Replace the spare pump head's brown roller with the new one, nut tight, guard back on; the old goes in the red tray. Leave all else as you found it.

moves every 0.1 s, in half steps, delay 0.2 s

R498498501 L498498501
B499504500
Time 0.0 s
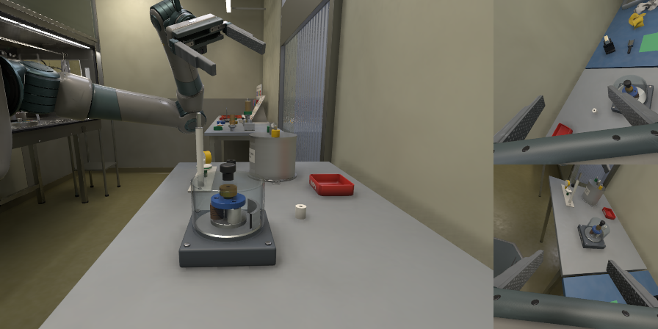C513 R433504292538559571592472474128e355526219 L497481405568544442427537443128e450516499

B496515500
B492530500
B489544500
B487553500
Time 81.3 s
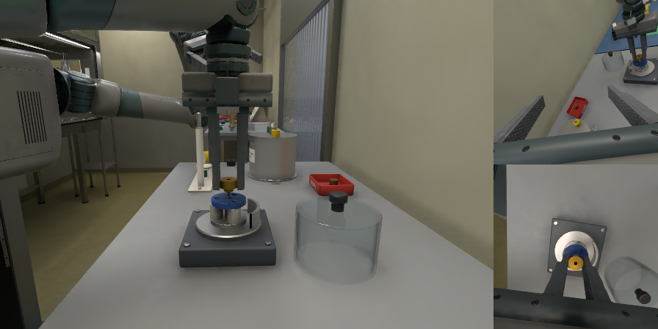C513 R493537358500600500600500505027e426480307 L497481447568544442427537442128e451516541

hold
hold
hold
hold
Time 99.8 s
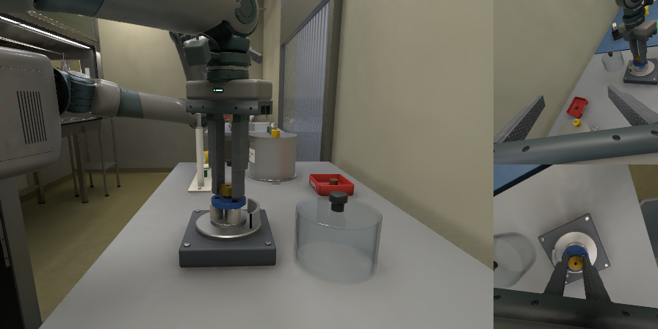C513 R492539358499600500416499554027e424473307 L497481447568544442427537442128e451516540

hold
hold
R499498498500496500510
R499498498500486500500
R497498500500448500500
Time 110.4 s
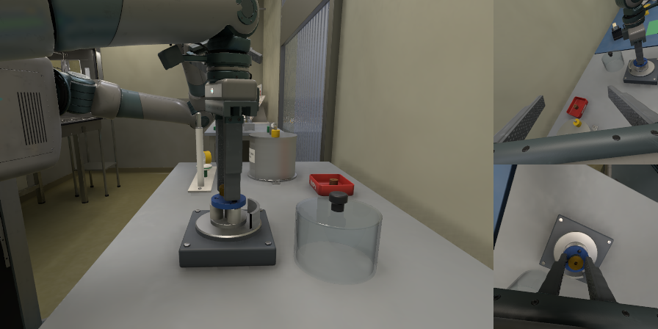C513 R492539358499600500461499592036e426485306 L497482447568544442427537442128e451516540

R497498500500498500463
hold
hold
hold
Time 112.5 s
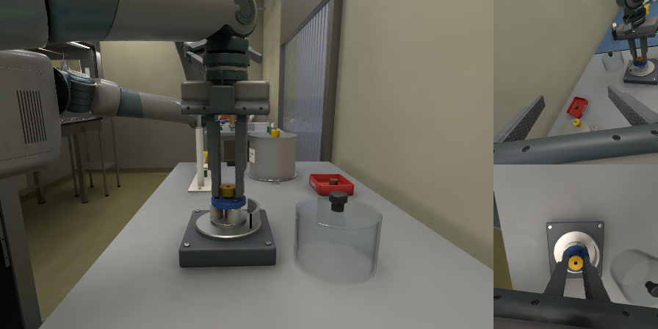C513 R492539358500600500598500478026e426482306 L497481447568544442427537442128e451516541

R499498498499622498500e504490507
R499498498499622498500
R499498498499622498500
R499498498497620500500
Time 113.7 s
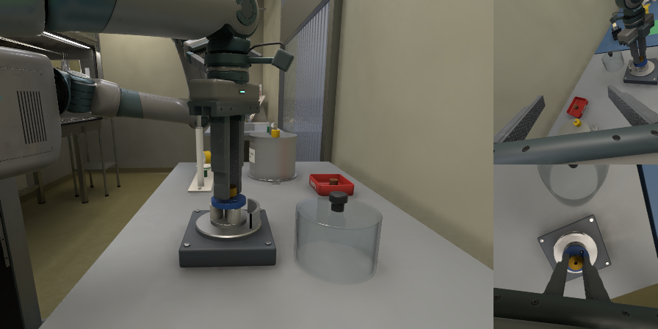C513 R493540358499600500448499415027e426479307 L498481447568544442427537442128e451516541

R497498500500508500500
hold
hold
hold
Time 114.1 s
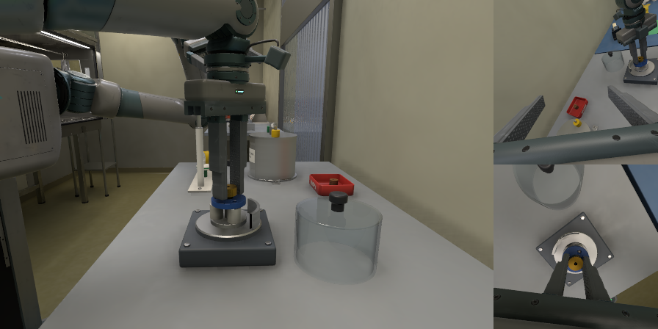C513 R493540358500600499432499426027e425478307 L498482447568544442427537442128e451516541

hold
R496498498
hold
hold
R494498499498500501515
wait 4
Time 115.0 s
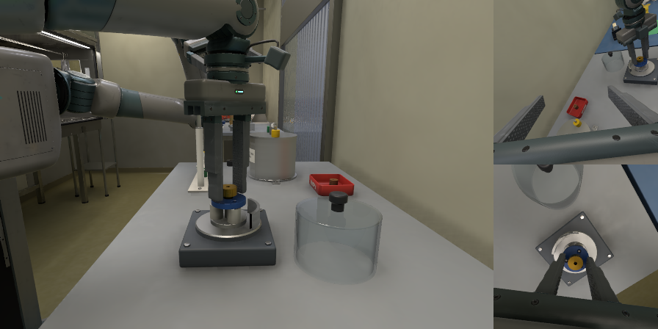C513 R492540358499600499432499426042e425478307 L497482447568544442427537442128e451516541

hold
R500486497498496494500
R506468495494490484500
R515450490490482475500e483462488
R527442486486476467500
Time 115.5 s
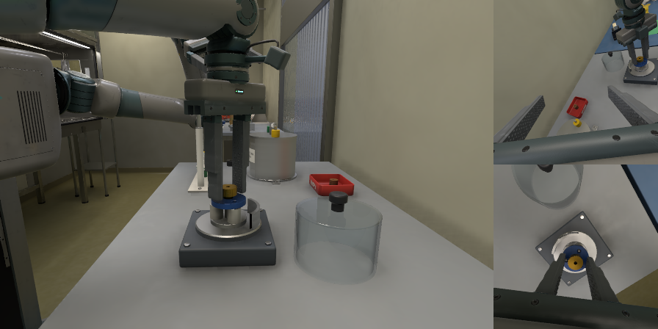C513 R492539358500600498433498426042e425478307 L498482447568544442427537442128e451516541

R537440482485474466500
R548446479485474463500
R555454476485474463500
R561462473485474463500
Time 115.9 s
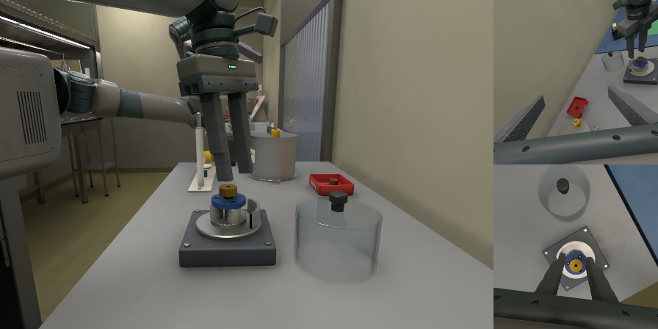C513 R497530356518598492443504418042e422471304 L497481447568544442427537442128e451516540

R565472472485474466500
R568480473485474466500
R570488471484474464503
R568498473485474463500
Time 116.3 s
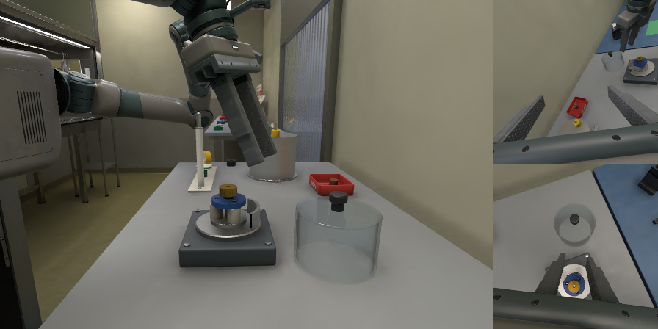C513 R508523352541591488458506409042e419469301 L497481447568544442427537442128e451516540

R564508474485474463500
R558518476485474463500
R547528482486474465500
R532534489487478469500
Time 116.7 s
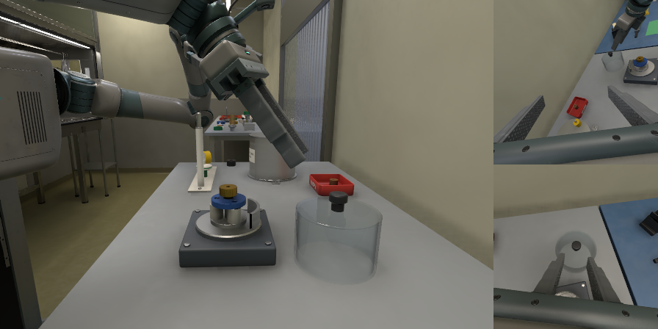C513 R521522347561578488475505403045e417473297 L498482447568544442427537442128e451516540

R516530494491484476500e489536478
R506516498
hold
hold
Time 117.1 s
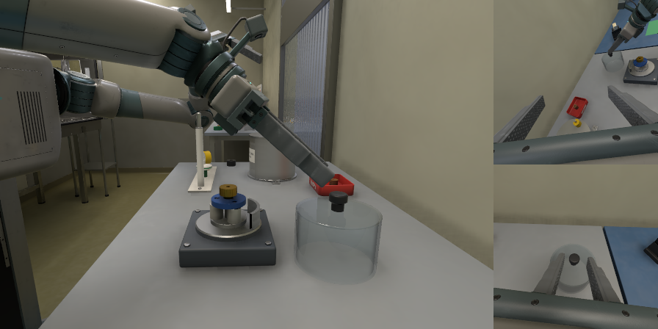C513 R528528345576564491489500401045e415481292 L498482447568544442427537442128e451516540

R497498500500498500500
hold
hold
hold
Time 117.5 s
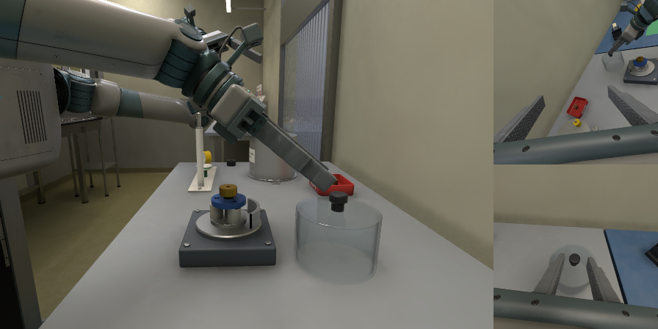C513 R528529345578563492490499400045e414481291 L497481447568544442427537442128e451516541

R512516498500500500497
R527534498502500499496
R534542498
R530536499
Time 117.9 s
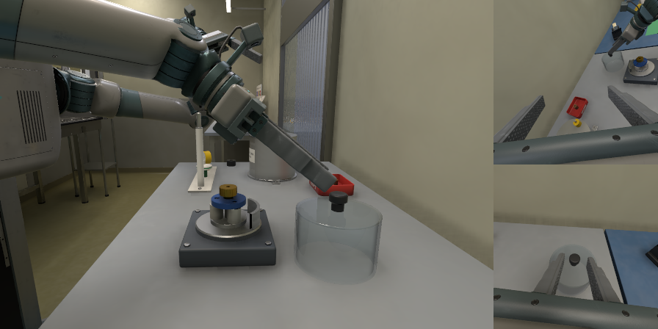C513 R529529345578563493491499400042e414482291 L497481447568544442427537442128e451516541

R516518497500500500500
hold
hold
R497498500500500500460
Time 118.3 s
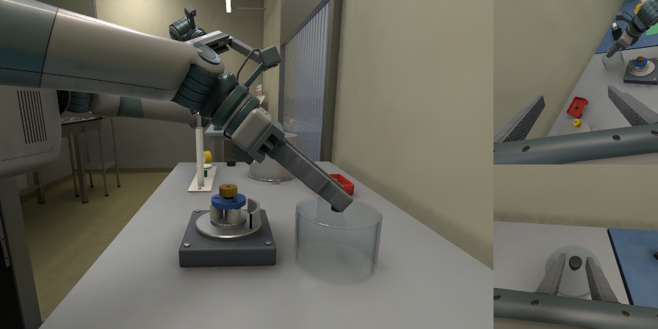C513 R534536344578563493491500400041e417487294 L498482447568544442427537442128e451516541

hold
hold
hold
hold
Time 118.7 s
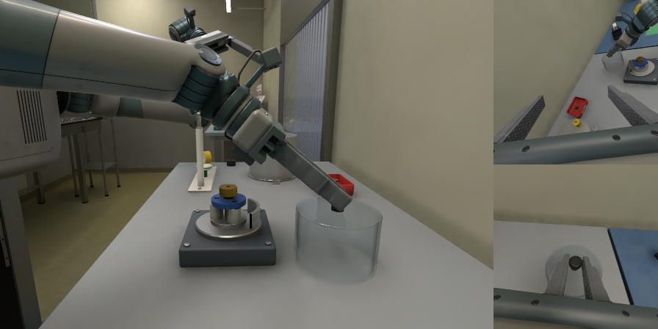C513 R534536344578563493491500400025e418487294 L497481447568544442427537442128e451516541

hold
R496464501
R491430502e494458502
R475398508502498499500
R452394514
R430400522500496500500
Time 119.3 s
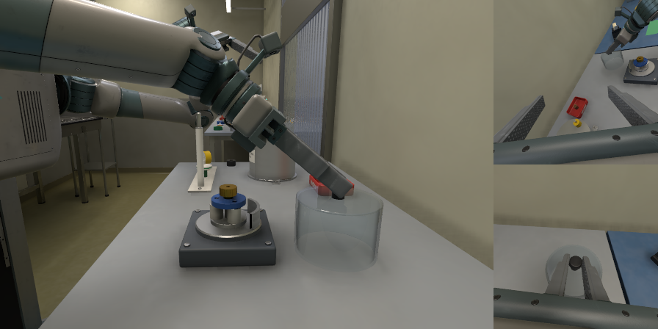C513 R534530345577563493491500400024e417484294 L498482447568544442427537442128e451516541

R417412525
R406430531500496500500e465456477
R397446533e464456478
R390468536500496500500
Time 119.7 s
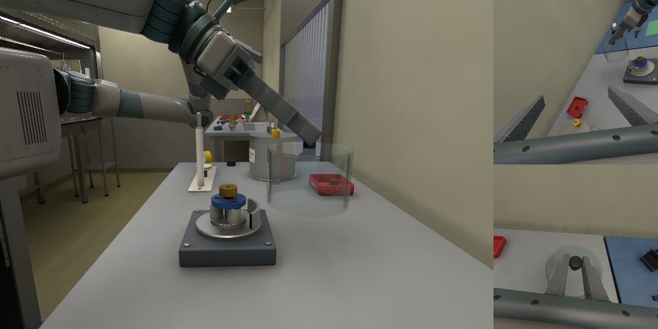C513 R522513349578563495493500400024e412473291 L497481447568544442427537442128e451516540

R387492536
R400528533500496500500
R421558526
R449574516e502534490
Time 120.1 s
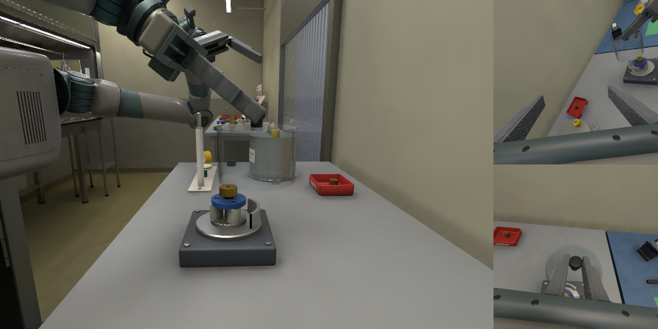C513 R503508355578562496495500400024e405467286 L497481447568544442427537442128e451516540

R471572509501498502500
R487558503
R493548501
R497528500
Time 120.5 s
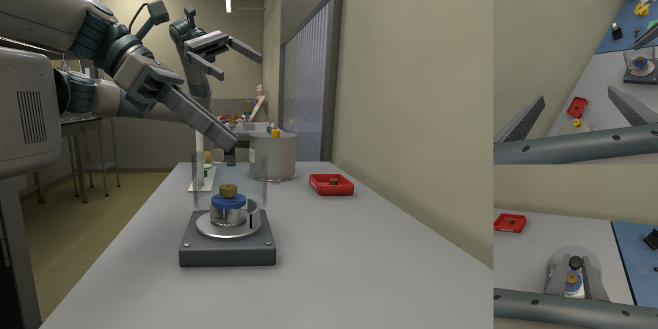C513 R494520358578562497496500400024e405472284 L498482447568544442427537442128e451516540

hold
hold
hold
hold
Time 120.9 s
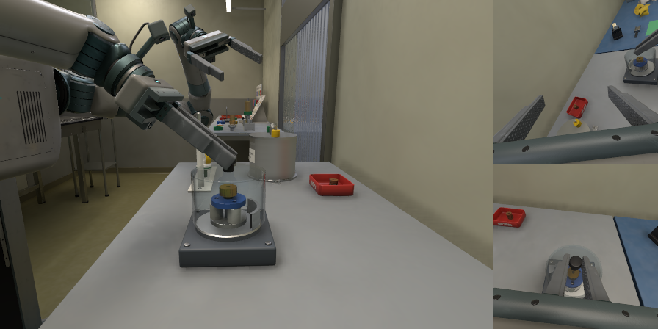C513 R494525358578563498497500400024e405477283 L497481447568544442427537442128e451516540

R497500500
R497504500
R496508498499498498500
R496510498
R496512498
R497512500
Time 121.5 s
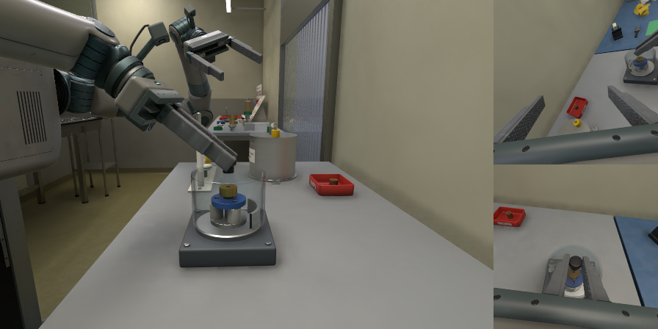C513 R494526358578563498497500400024e406477283 L497481447568544442427537442128e451516540

R497510500
hold
R497500500
hold
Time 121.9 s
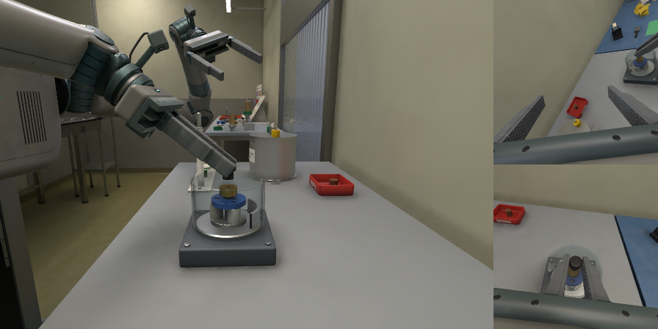C513 R494529358578562498498500400024e406479283 L497481447568544442427537442128e451516540

hold
R497500500500500500515
hold
R499498498
hold
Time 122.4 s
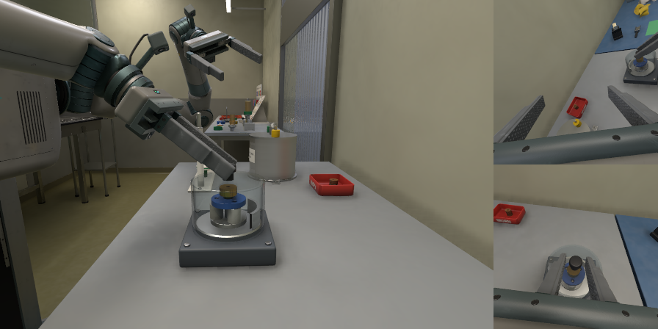C513 R494529358578562498498500400039e406479283 L497481447568544442427537442128e451516540

hold
R497496500
R490490500500500500504
R470468501e489476496
R446446500500500500521e477458491
R426426501e467444488
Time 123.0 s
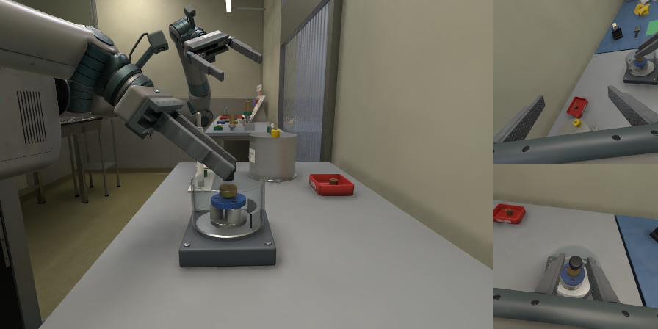C513 R493528358578562498498500400043e406479283 L498482447568544442427537442128e451516540

R419422502500500500505
R426428501
R442444501
R466466500
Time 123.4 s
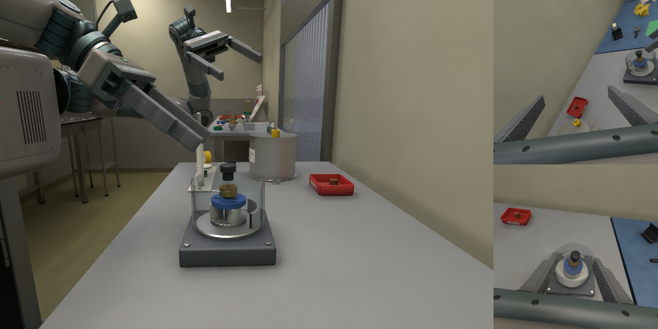C513 R481516359578562498498500400069e400470281 L497481447568544442427537442128e451516541

hold
hold
R497498500
hold
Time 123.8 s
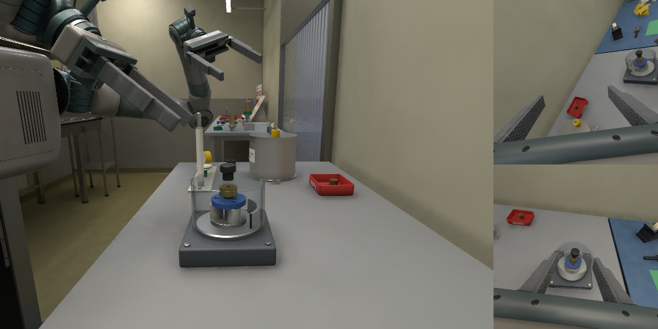C513 R475510359578562498498500400069e397466279 L497481447568544442427537442128e451516540

hold
hold
hold
hold
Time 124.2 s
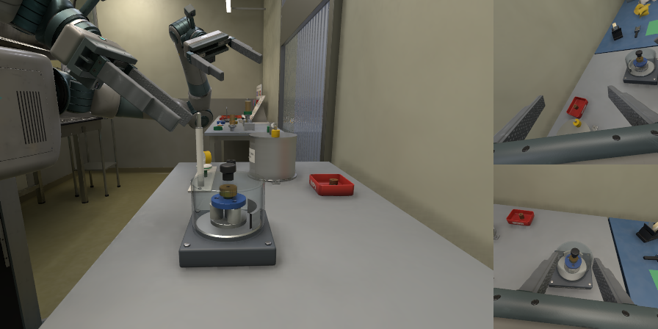C513 R475510359578562498498500400069e397466280 L497481447568544442427537442128e451516540

hold
hold
hold
hold
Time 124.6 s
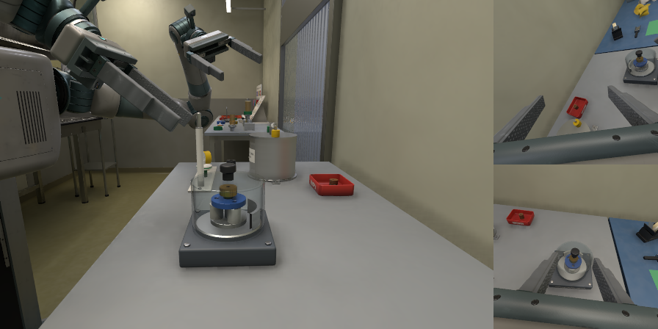C513 R475510359578562498498500400069e397466280 L497481447568544442427537442128e451516540

done
